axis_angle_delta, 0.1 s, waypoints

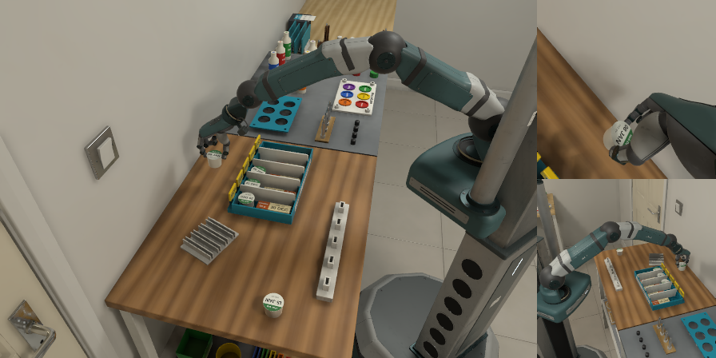R 547 569 114, 2 1 -100, 65 76 2, 26, tips 15 18 124, 15 74 125, 7 45 63. Base. Camera -370 969 866, 63 -41 -65, -55 -83 -1

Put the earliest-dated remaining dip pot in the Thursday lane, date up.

position: -1.0 -4.5 2.3; rotation: -0.75 0.40 0.53 1.3; gripper: 1.2; thumb: 0.1 0.7 -0.1; index: 0.1 -0.7 -0.1; middle: 0.0 0.0 0.0
